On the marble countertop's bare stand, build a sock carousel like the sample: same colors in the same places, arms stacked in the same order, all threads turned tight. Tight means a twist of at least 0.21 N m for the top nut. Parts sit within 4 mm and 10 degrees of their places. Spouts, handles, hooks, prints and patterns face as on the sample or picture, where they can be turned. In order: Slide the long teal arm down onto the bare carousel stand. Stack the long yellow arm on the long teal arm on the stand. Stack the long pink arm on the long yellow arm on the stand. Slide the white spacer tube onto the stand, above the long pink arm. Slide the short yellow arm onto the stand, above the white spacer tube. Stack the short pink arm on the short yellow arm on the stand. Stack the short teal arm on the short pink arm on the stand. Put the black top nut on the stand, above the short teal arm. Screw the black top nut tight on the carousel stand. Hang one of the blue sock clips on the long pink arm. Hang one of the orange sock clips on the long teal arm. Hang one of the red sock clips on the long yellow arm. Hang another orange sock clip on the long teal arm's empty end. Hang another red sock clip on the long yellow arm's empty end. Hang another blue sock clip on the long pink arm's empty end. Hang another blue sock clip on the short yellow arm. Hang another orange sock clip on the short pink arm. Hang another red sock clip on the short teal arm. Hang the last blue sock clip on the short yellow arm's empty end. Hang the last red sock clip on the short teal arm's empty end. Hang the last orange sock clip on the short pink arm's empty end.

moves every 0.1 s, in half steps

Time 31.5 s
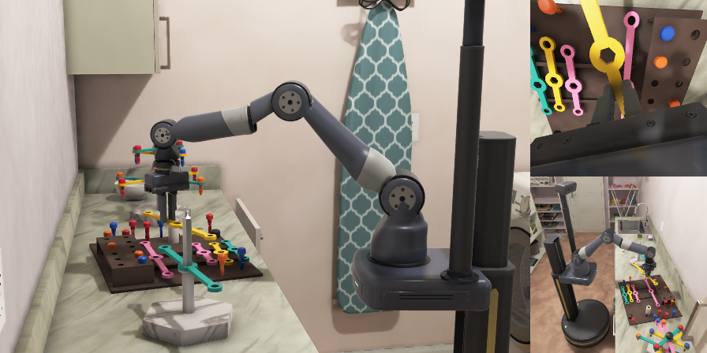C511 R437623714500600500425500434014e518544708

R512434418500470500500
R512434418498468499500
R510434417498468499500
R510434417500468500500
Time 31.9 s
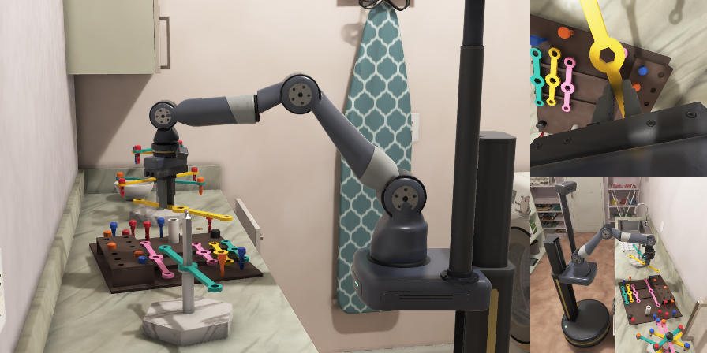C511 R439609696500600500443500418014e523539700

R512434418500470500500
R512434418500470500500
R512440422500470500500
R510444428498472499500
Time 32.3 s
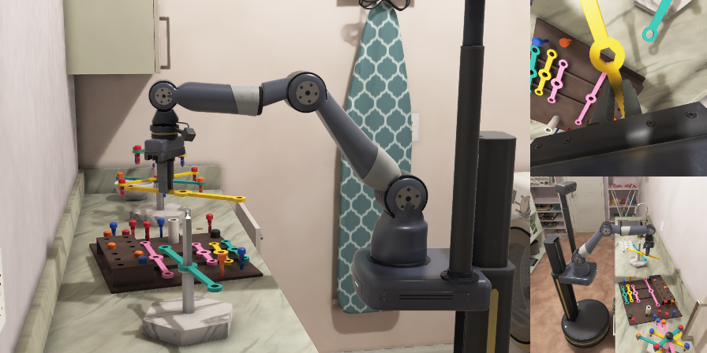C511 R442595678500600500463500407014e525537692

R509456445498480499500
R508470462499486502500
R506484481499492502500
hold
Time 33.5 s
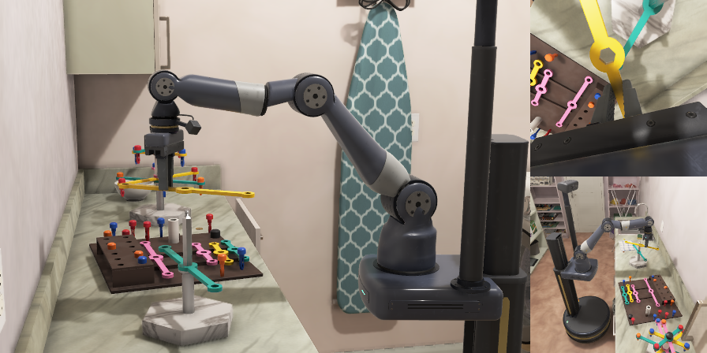C511 R445590653500600500472500404014e527538673

B495531500
B498515500
hold
hold
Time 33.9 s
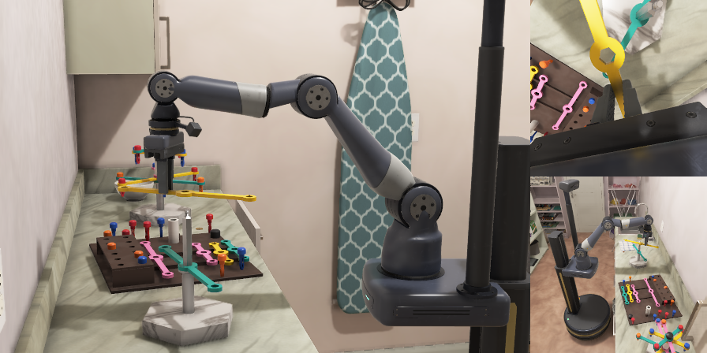C511 R446590648500600500471500404014e529538665

hold
hold
hold
hold
hold
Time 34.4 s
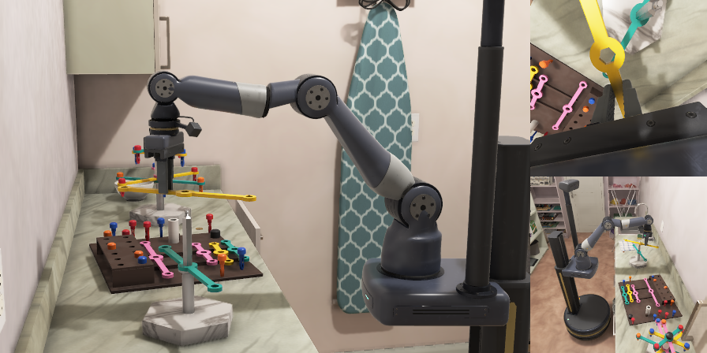C511 R446590647500600500472500404014e529538665

R505494485500494500500
R507492464500488500500
R511492441500484500500
R513492431500480500500
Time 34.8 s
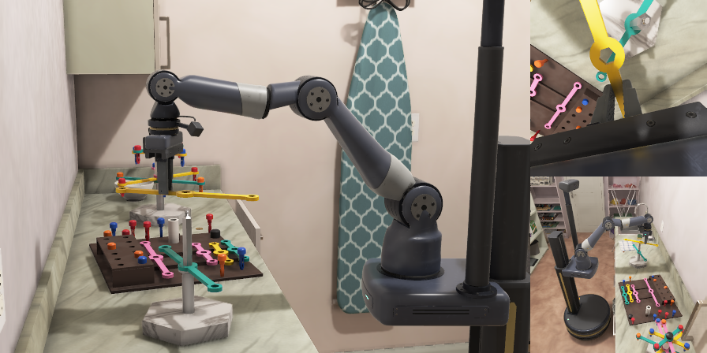C511 R447589640500600500479500402014e528539661

R514492430500480500500
R512496433500480500500
R509504449500484500500
R506508467498490499500
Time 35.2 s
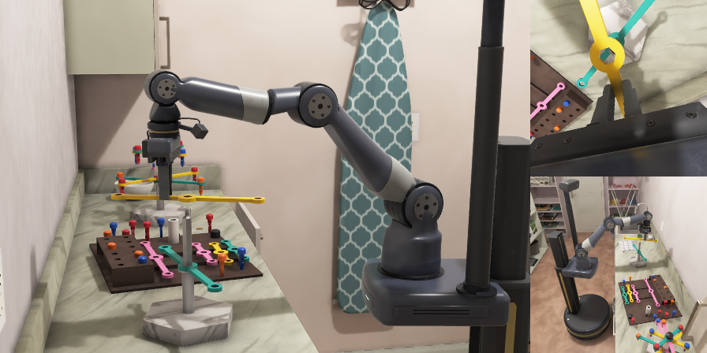C511 R449589625500600501493501400014e527542654

R505506485497494501500
hold
hold
hold
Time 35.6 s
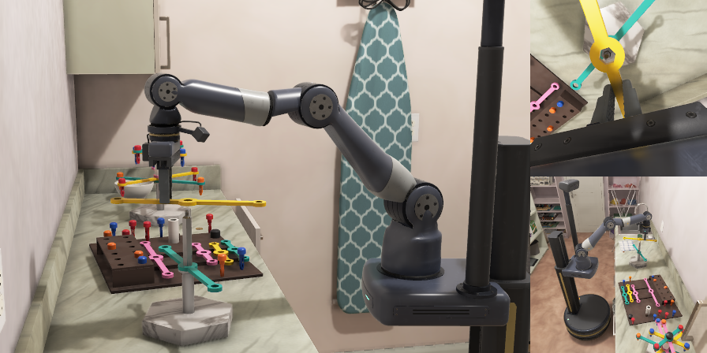C511 R449590623500600500496500400014e528542654

hold
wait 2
R504496506
hold
R503498503
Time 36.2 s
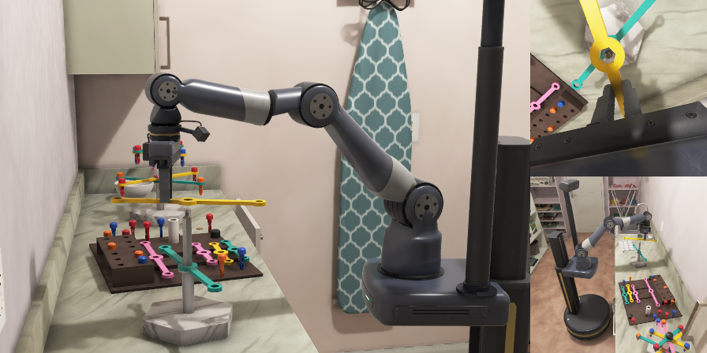C511 R449590624500600500496500400014e528542654

hold
hold
R500506504
R495516507501500498500
R497522507
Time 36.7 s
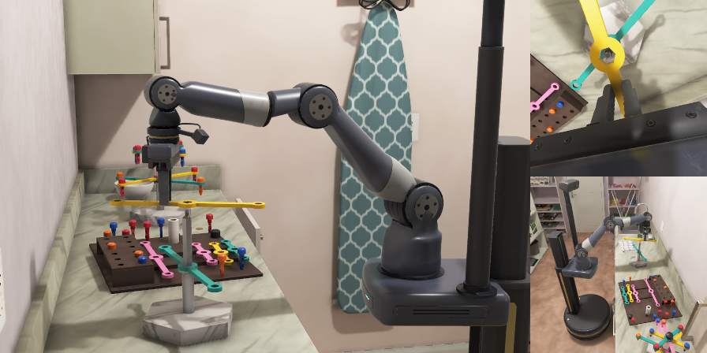C511 R449592624500600500496500400014e527543654

R500520504
hold
R504500502
hold
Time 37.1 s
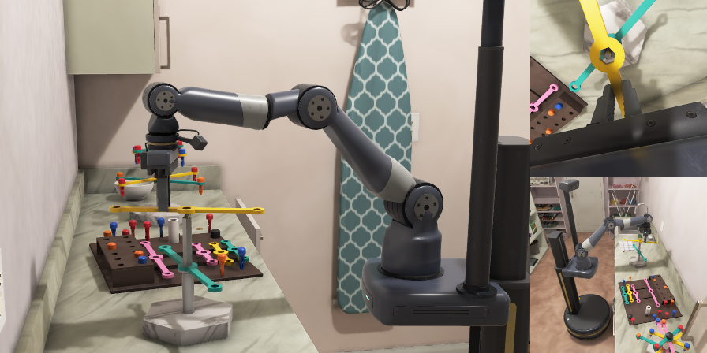C511 R448594624500600500496500400014e527543654

hold
R501506503
R501516503
R503520503
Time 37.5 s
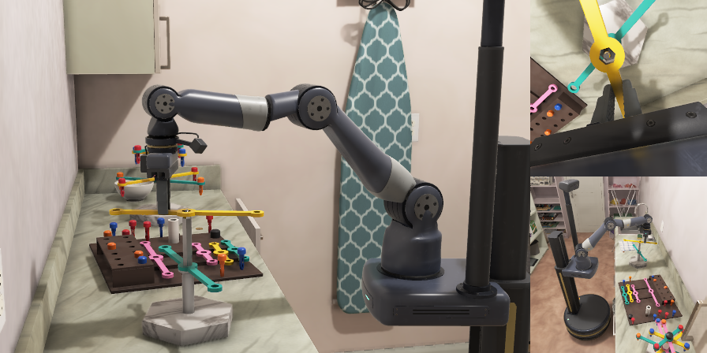C511 R448597624501600500496500400014e527543654

R504518502
R502526501
R502538501
R503558503
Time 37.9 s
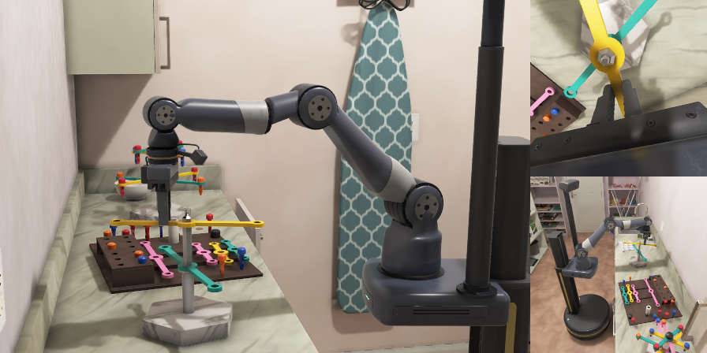C511 R448603624500600500496500400014e527543654

R503574503
R503576503
R502568501
R504550502
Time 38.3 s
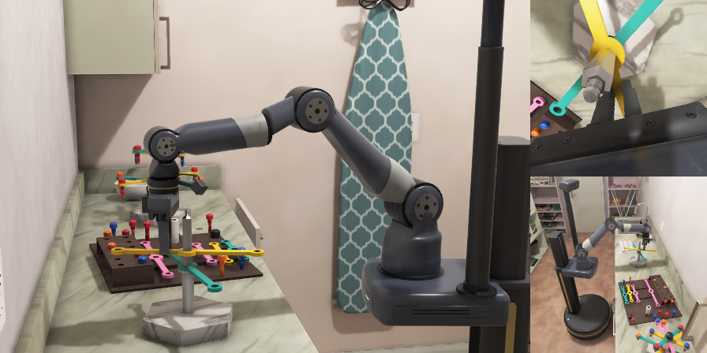C511 R448619624501600500496500400014e525544653

R503534503
R503514503
hold
hold
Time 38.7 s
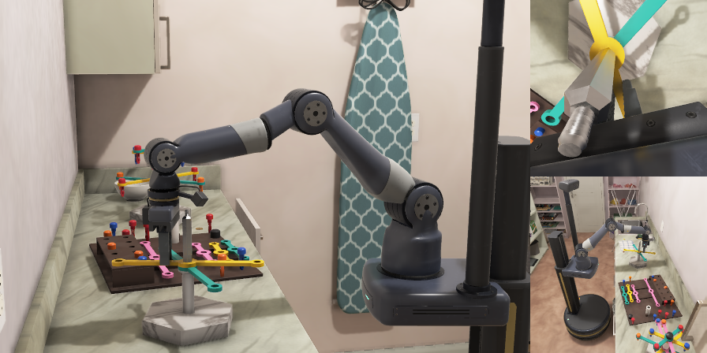C511 R448624624500600500496500400014e525545653

R504500502500500500519
hold
hold
hold
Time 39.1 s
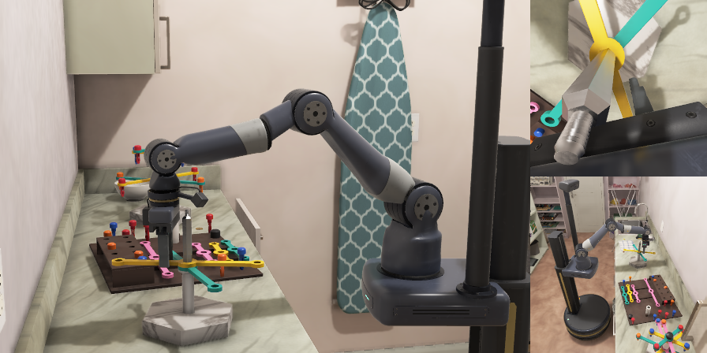C511 R448624624501600500496500400033e525545653

R501496503
hold
hold
hold
R503482503500498500495
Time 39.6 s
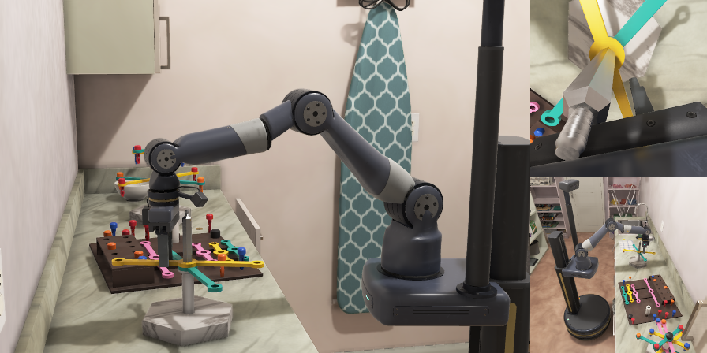C511 R448624624501600500496500400033e525545653

R503468503500494500500
R501466507499490502500
R501474513499488502500
R498480519500486500500
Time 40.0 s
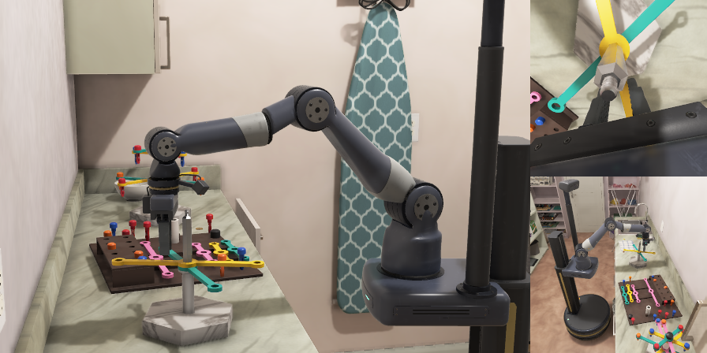C511 R448618626500600500504500400028e526544654

R498480525500484500500
R496482533500482500500
R497484542500478500500
R494488552500474500500
